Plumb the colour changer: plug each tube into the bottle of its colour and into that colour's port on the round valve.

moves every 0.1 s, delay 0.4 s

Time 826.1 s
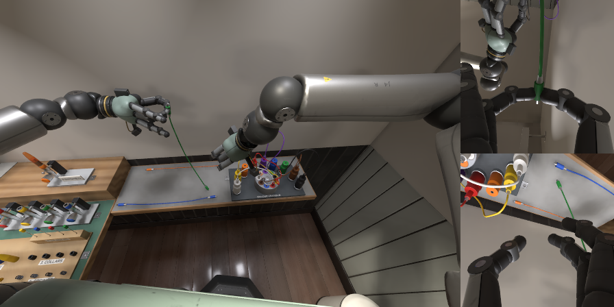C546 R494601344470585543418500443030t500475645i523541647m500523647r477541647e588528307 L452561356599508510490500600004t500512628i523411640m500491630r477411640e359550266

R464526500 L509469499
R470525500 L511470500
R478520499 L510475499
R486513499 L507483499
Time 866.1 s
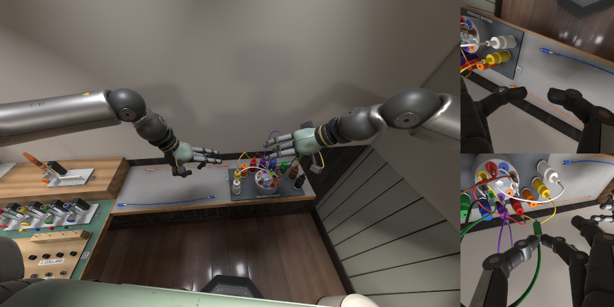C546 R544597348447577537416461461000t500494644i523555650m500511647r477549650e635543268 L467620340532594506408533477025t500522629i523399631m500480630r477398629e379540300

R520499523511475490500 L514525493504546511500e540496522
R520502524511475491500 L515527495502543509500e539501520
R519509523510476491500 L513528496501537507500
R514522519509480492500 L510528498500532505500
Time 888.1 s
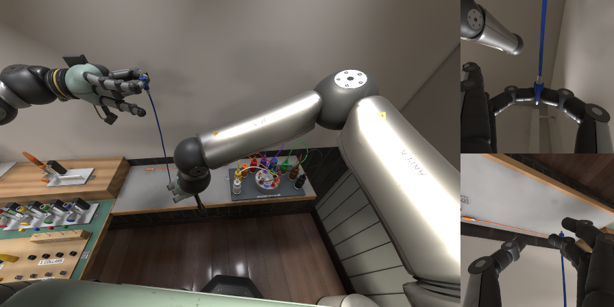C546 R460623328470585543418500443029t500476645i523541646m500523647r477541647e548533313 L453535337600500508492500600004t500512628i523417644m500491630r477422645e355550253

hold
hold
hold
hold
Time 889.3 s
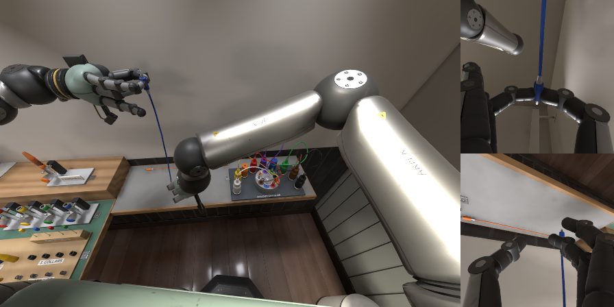C546 R460623328470585543418500443029t500476645i523541646m500523647r477541647e548533313 L453535337600500508492500600004t500512628i523417644m500491630r477422645e355550253

hold
hold
hold
hold
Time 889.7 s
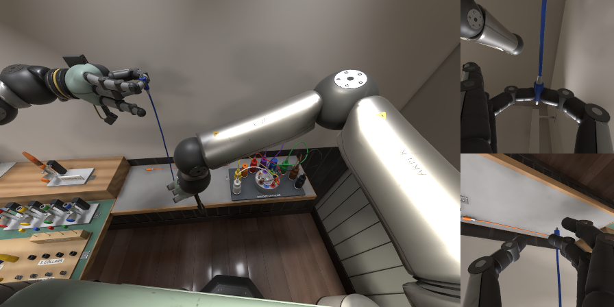C546 R460623328470585543418500443029t500476645i523541646m500523647r477541647e548533313 L453535337600500508492500600004t500512628i523417644m500491630r477422645e355550253

hold
hold
hold
hold
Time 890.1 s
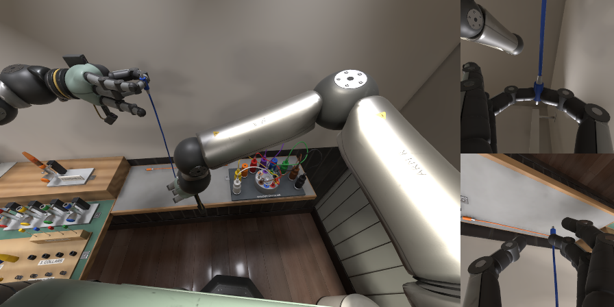C546 R460623328470585543418500443029t500476645i523541646m500523647r477541647e548533313 L453535337600500508492500600004t500512628i523417644m500491630r477422645e355550253

hold
hold
hold
hold
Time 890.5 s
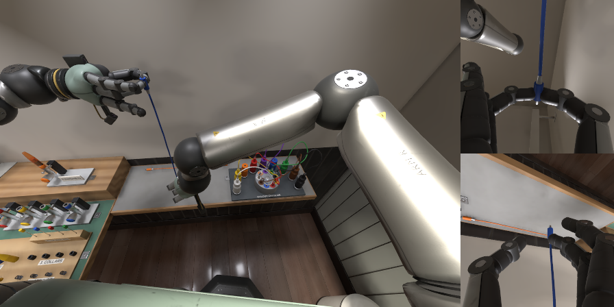C546 R460623328470585543418500443029t500476645i523541646m500523647r477541647e548533313 L453535337600500508492500600004t500512628i523417644m500491630r477422645e355550253

hold
hold
hold
hold
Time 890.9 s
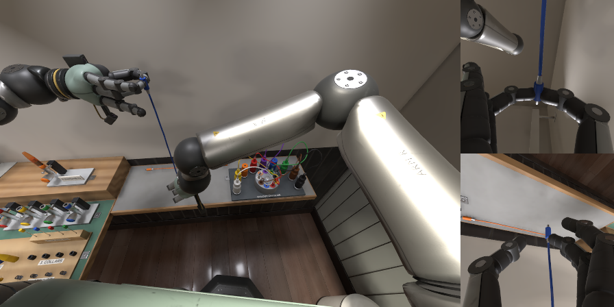C546 R460623328470585543418500443029t500476645i523541646m500523647r477541647e548533313 L453535337600500508492500600004t500512628i523417644m500491630r477422645e355550253

hold
hold
hold
hold
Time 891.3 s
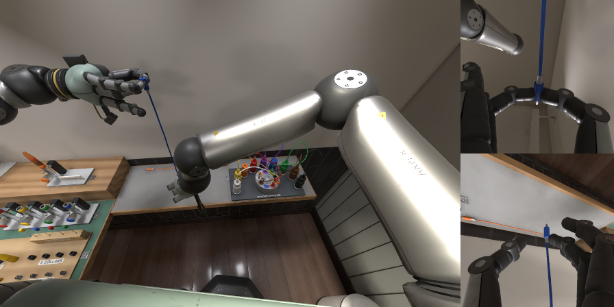C546 R460623328470585543418500443029t500476645i523541646m500523647r477541647e548533313 L453535337600500508492500600004t500512628i523417644m500491630r477422645e355550253

hold
hold
hold
hold
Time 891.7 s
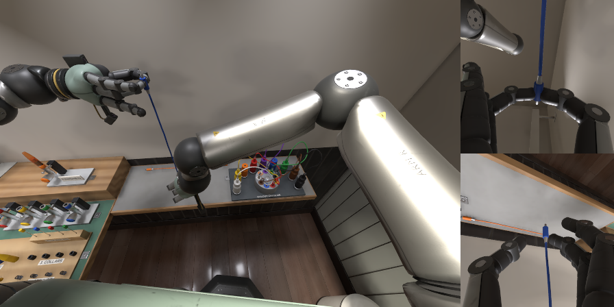C546 R460623328470585543418500443029t500476645i523541646m500523647r477541647e548533313 L453535337600500508492500600004t500512628i523417644m500491630r477422645e355550253

hold
hold
hold
Lt500484491m500527477
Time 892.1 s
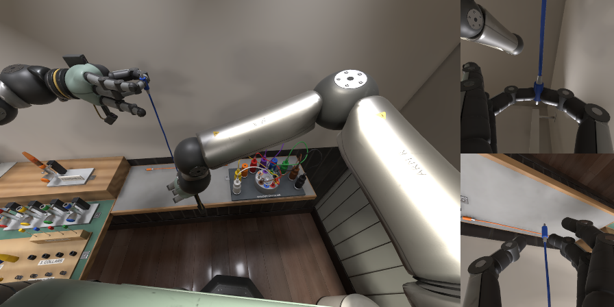C546 R460623328470585543418500443029t500476645i523541646m500523647r477541647e548533313 L453535337600500508492500600004t500512628i523417644m500491630r477422645e355550253

R498501501500500501500
R493504505499501502500
R489507509
R487508511499500502500
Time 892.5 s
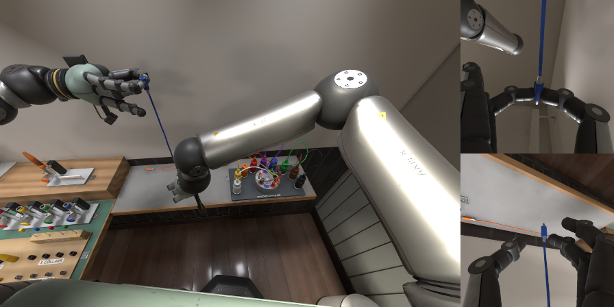C546 R460623328470585543418500443029t500476645i523541646m500523647r477541647e548533313 L453535337600500508492500600004t500512628i523417644m500491630r477422645e355550253

R487508510
R490507509499500502500
R493505506
R496503503
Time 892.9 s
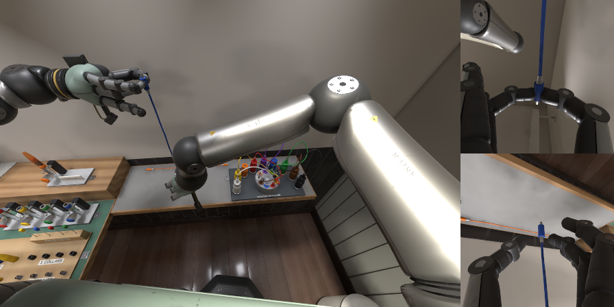C546 R456626331469585543417498444029t500476645i523541646m500523647r477541647e546535314 L453535337600500508492500600004t500513629i523417644m500491630r477422645e355550253

R498500501
hold
R501499499
hold
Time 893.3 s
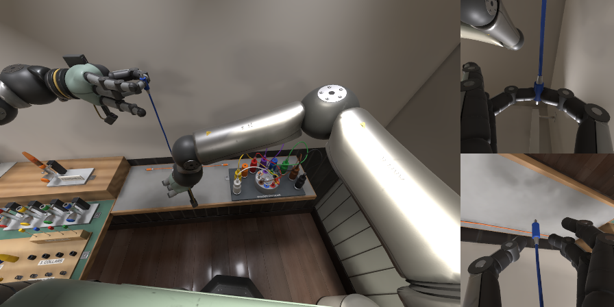C546 R452629335467585541417495444029t500476645i523541646m500523647r477541647e544539314 L453535337600500508492500600004t500513629i523417644m500491630r477422645e355550253

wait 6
R503499499500500499500
R504498499
R503498499500499499500
hold
R501499499500500500500
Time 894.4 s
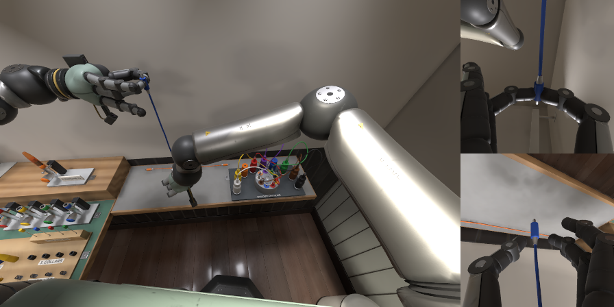C546 R451629336467585541417495444029t500476645i523541646m500523647r477541647e544540314 L453535337600500508492500600004t500513629i523417644m500491630r477422645e355550253

hold
Rt500509500m500492500
Rt500514500m500490500
Rm500490500
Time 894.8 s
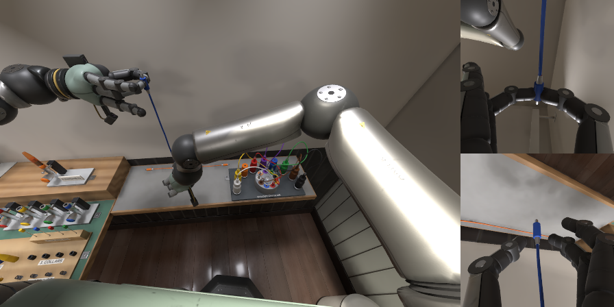C546 R452629336468585541418496444029t500476645i523541646m500523647r477541647e544539314 L453535337600500508492500600004t500513629i523417644m500491630r477422645e355550253

Rm500489499
Rm500491499
Rt500503500m500493498
Rt500504500m500490497
Rt500507499m500487495
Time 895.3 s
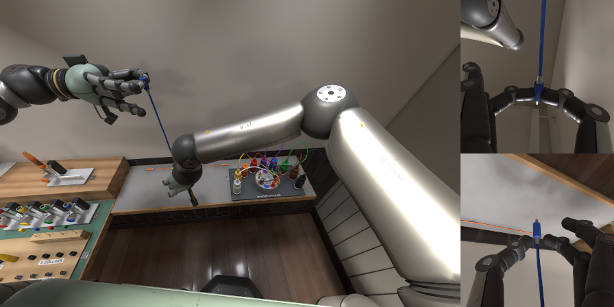C546 R452629336468585541417496444014t500484645i523541646m500516647r477541647e544539314 L453535337600500508492500600004t500513629i523417644m500491630r477422645e355550253

Rt500509498m500485494
Rt500510497m500484493
Rt500512496m500484492
Rt500513494
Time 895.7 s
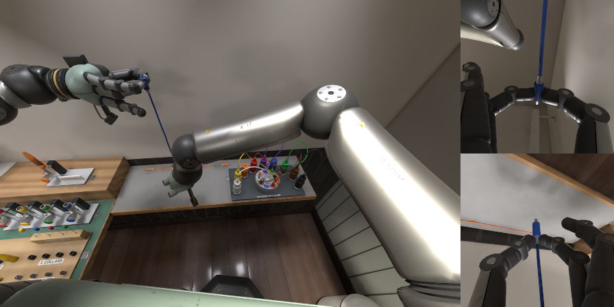C546 R452629336468585541417496444004t500488646i523541646m500509647r477541647e544539314 L453535337600500508492500600004t500513629i523417644m500491630r477422645e355550253

hold
hold
hold
hold
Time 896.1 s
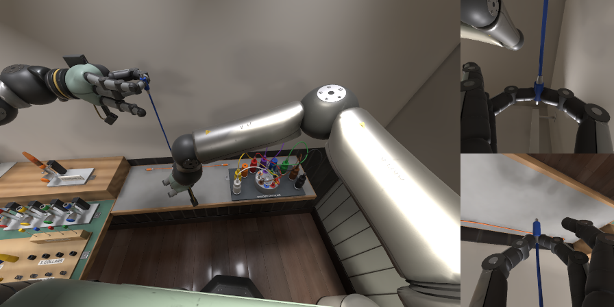C546 R452629336468585541417496444001t500489646i523541646m500508647r477541647e544539314 L453535337600500508492500600004t500513629i523417644m500491630r477422645e355550253

hold
hold
hold
hold
R509491499500499500500 L503499499492500502500
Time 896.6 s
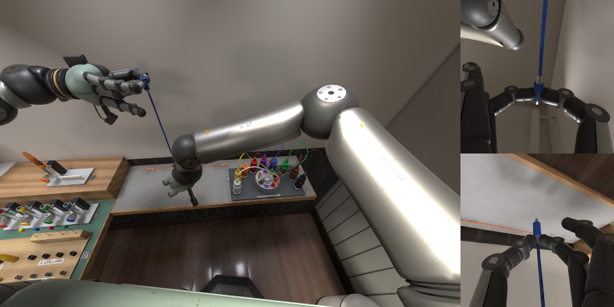C546 R452629336468585541417496444001t500490646i523541646m500509647r477541647e544539314 L453535337600500508492500600004t500513629i523417644m500491630r477422645e355550253

R519482500500497500500e519485500 L505498500483499505500
R529473501500496500500 L508498500477498506500
R536467501500495500500 L509498500473497507500
R539464501500494500500 L509498500470495508500
R540465501500493500500 L509498501467494509500
R542468502500492500500 L509498501464492509500e505487517
